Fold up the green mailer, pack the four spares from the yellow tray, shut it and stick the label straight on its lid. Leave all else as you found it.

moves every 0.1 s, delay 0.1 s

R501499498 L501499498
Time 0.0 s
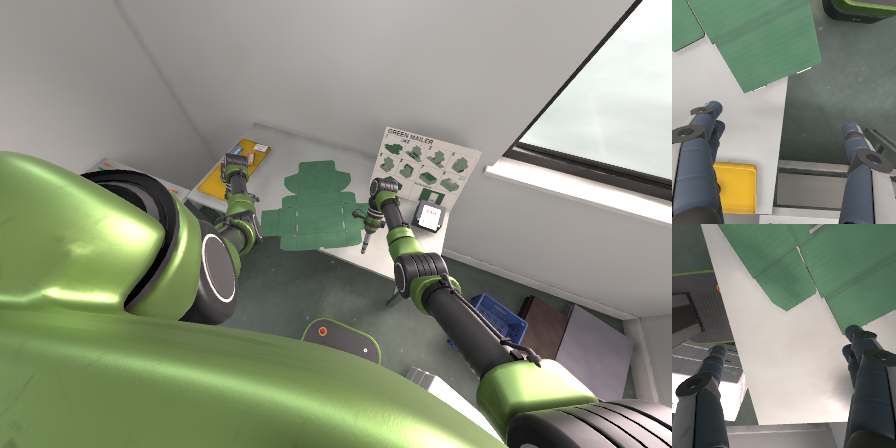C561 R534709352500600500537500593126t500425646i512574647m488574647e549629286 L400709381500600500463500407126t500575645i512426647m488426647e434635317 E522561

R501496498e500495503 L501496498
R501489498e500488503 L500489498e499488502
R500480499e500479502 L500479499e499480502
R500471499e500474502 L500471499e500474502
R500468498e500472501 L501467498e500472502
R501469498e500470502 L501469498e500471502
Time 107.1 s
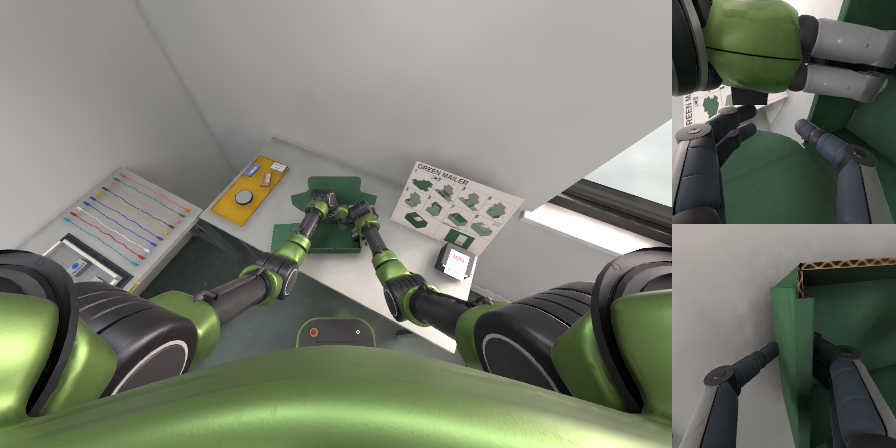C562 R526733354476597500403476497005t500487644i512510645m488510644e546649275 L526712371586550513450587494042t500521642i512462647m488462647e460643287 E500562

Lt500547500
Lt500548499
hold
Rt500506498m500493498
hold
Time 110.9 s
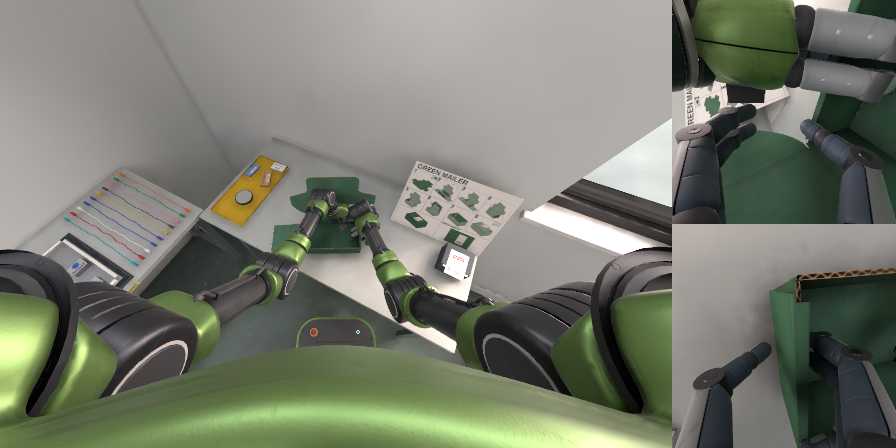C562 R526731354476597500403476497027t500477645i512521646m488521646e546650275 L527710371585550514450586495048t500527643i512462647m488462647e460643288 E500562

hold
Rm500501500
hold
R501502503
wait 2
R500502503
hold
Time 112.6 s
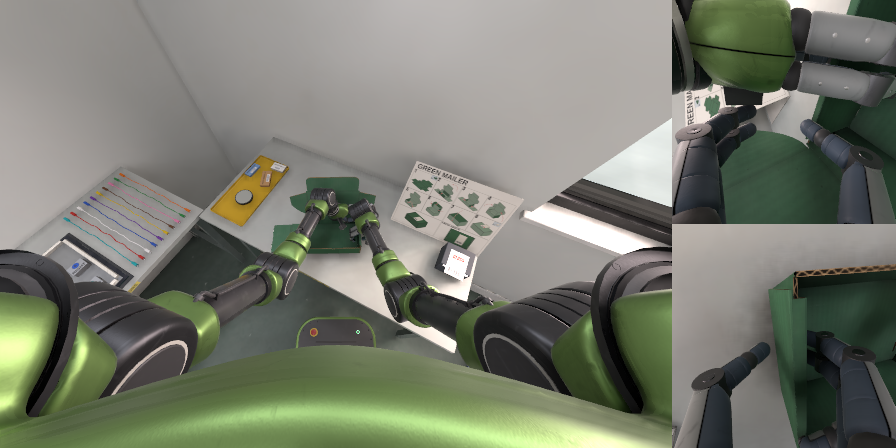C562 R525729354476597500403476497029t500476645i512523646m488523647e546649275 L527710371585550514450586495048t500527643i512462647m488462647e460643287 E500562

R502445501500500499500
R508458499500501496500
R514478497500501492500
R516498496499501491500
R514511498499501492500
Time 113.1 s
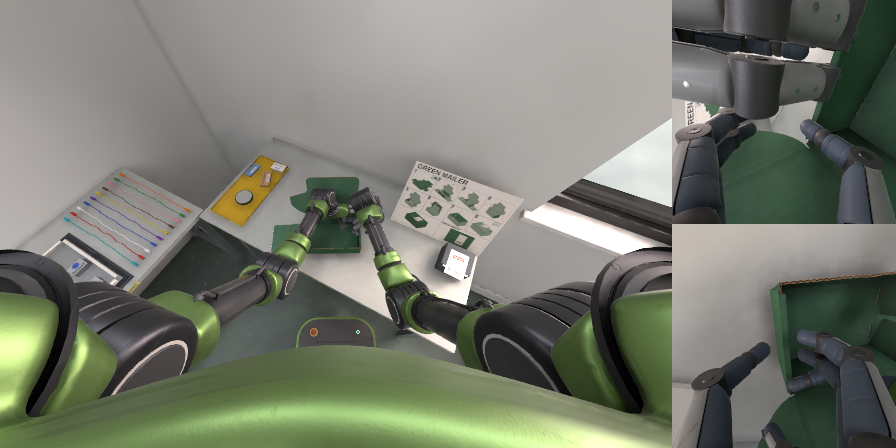C562 R528712353480598500402480498029t500476645i512523646m488523647e547651271 L527710371585550514450586495048t500527643i512462647m488462647e460643288 E500562

R509520500
R505523501
R502519501
Ri500500501
hold
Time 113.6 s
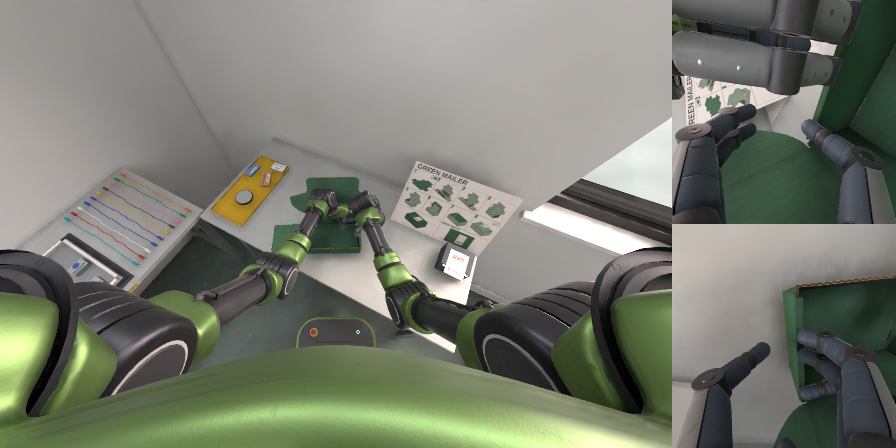C562 R531716354485599501401485498029t500476645i512523645m488523645e548651272 L527710372585550514450587495049t500528643i512462647m488462647e460643289 E500562

Rm500501502 L499517499499500500500t500543498
hold
Ri500501503m500501503
hold
hold
Ri500501503
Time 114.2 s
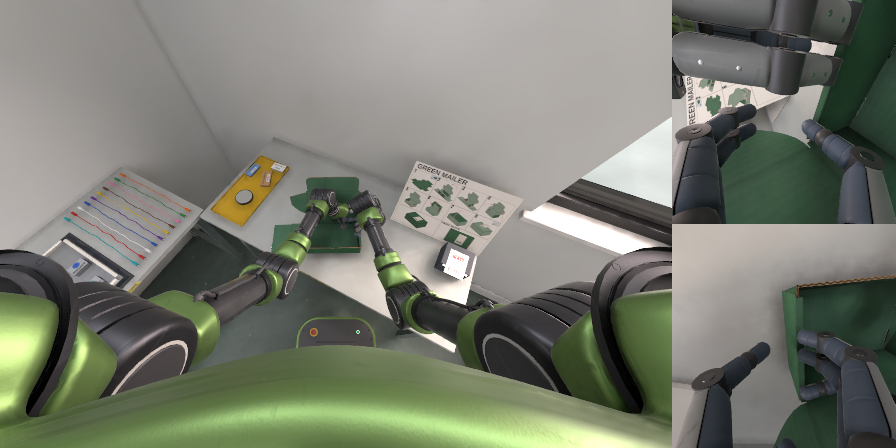C562 R531716354484599501401484498029t500476645i512523646m488523646e548651272 L527710372585550514450587495049t500528643i512462647m488462647e460643289 E500562

hold
R501515501i500501503 L500513498
Rm500502503 L500503498
Ri500501503 L500490498
L499480498
L491476498
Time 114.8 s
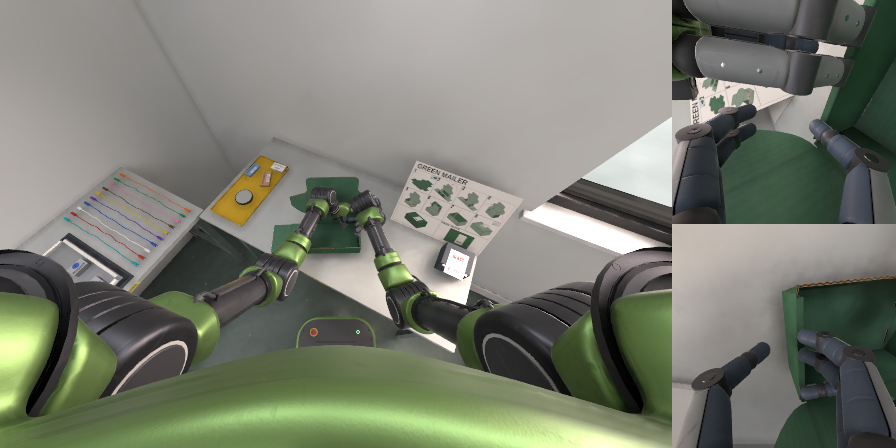C562 R531716353483599500401483498030t500476645i512523647m488523647e547651272 L527707372586550514450587495062t500541645i512462647m488462647e460643287 E500562

L471482497499499501500
Rm500501502 L451489499500498501500t500496501
L436498498500498502500t500478503
L430503498499498503500t500475503
L430504498499498503500t500480501
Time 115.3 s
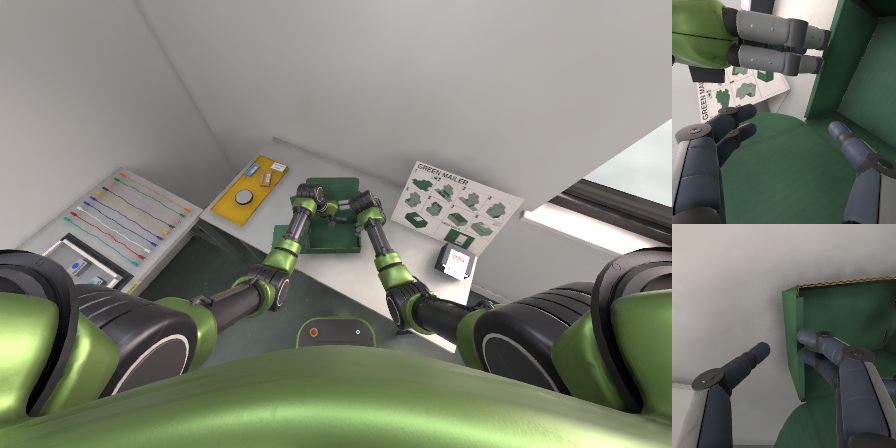C562 R531716353483599500401483498029t500476645i512523647m488523647e548651271 L513702370584552516449586494075t500554645i512462647m488462647e455647281 E500562

L432505500498497503500
L435505501498497503500
Rm500503502 L436506503498497503500
L438505504498497503500
L443505505498497503500
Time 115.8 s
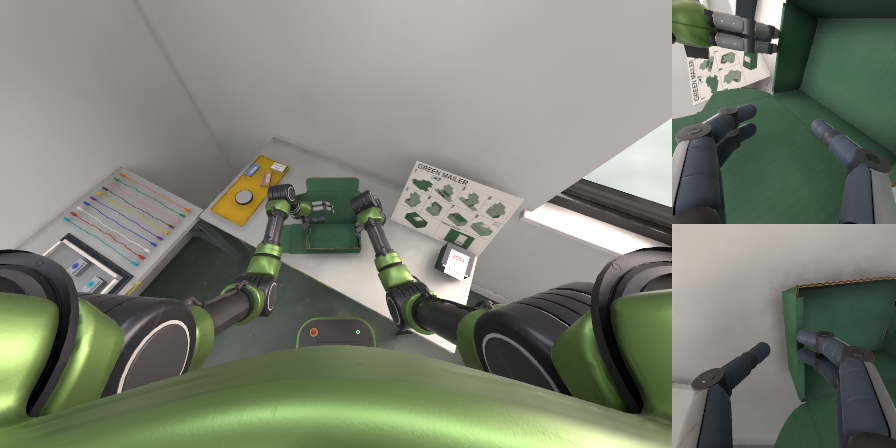C562 R531716353483599500401483498029t500476645i512523647m488523647e548651271 L486703369582555517446583490061t500539645i512462647m488462647e447649276 E500562

L460504504
L478503503
hold
hold
hold
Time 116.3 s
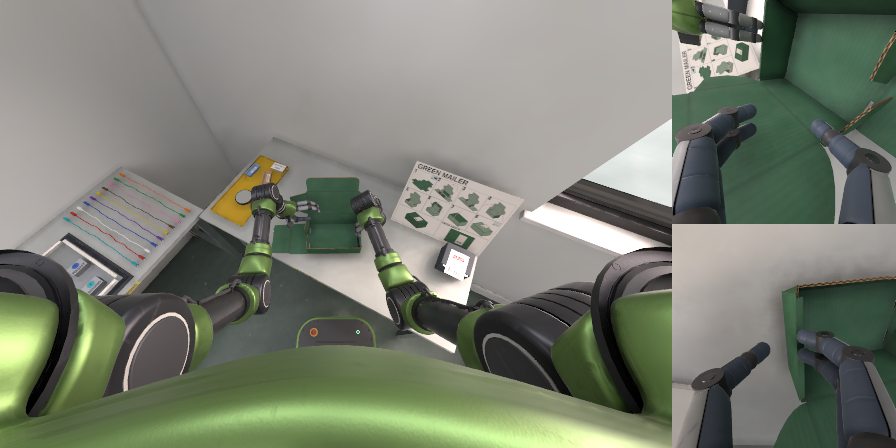C562 R531716353483599500401483498029t500476645i512523647m488523647e548651271 L474704370580557519444582488060t500539645i512462647m488462647e443649277 E500562

hold
hold
Rm500504502 L501502502
Ri500502502 L501503504
L501504505
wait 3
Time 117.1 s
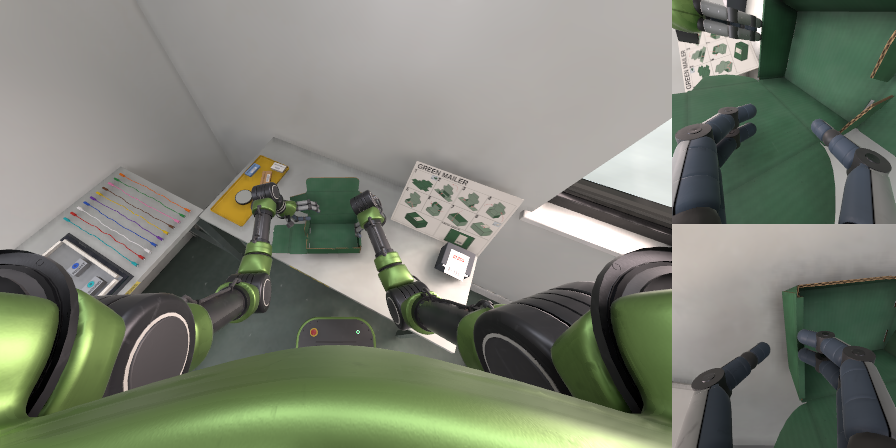C562 R531716353483599500401483498030t500476645i512523646m488523646e548651271 L474705371580557519444582488060t500539645i512462647m488462647e443649277 E500562

Ri500501502
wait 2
L501509501
L501516501
L502520501
L502519500
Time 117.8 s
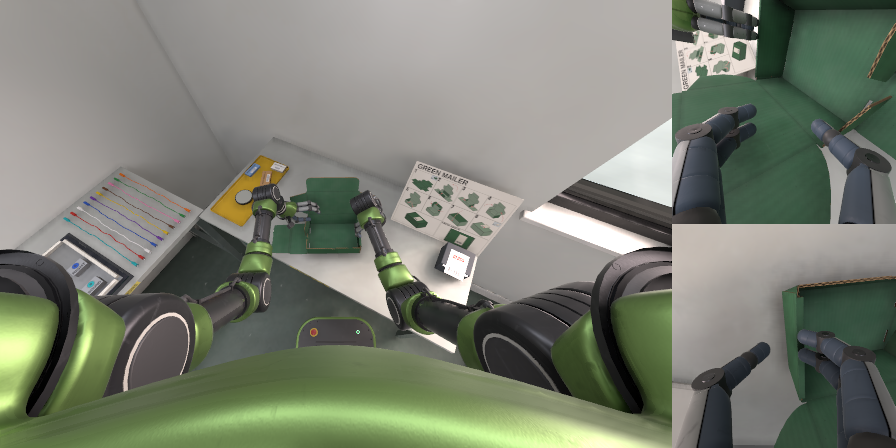C562 R531716353483599500401483498030t500476645i512523646m488523646e548651271 L474707371580557518444582488060t500539645i512462647m488462647e443649278 E500562

L503516498
L506512495
Ri500501503 L509509493
L512508493t500505501
L510507495t500507501
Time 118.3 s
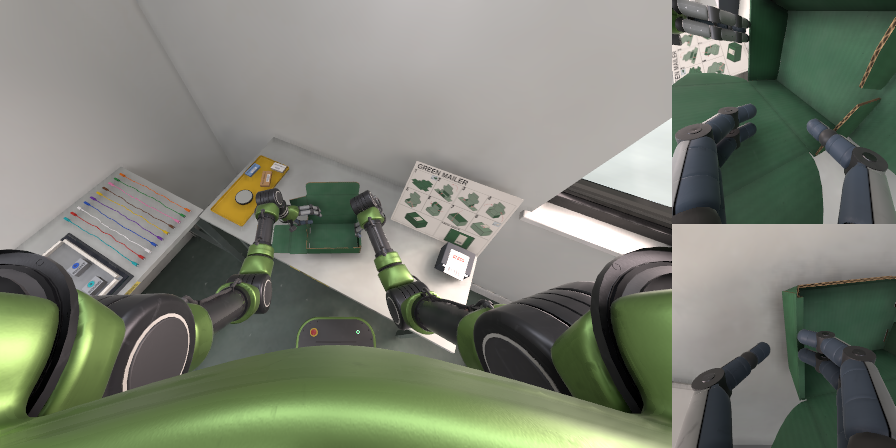C562 R531716353483599500401483498030t500476645i512523646m488523646e548651271 L475712369580557519444582488055t500534645i512462647m488462647e444649277 E500562

Lt500508501
Lt500509501
Rm500504503 Lt500510501
Lt500511501
Lt500512501
L501503499t500513501
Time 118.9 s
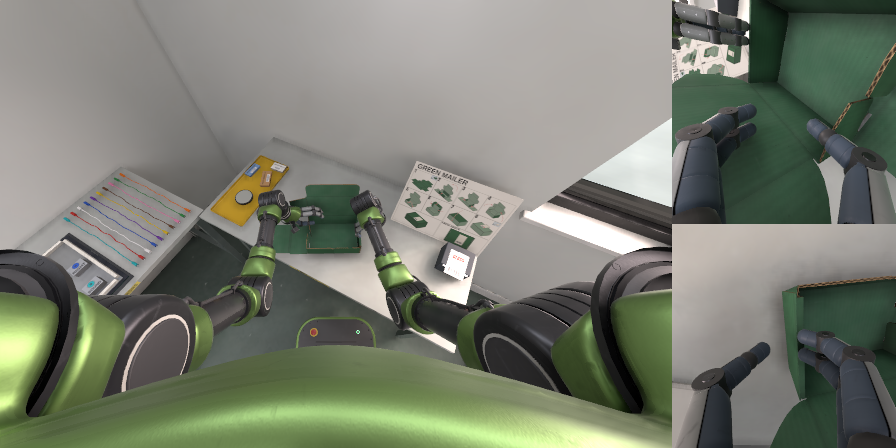C562 R531716353483599500401483498030t500476645i512523647m488523647e548651271 L477712368579558519443582489056t500535645i512462647m488462647e444649276 E500562

L501489499
L498476498t500513500
L480477496499502502500t500510500
R501512500 L458485493499505505500t500498500
R501500500 L441497490499507507500t500493500
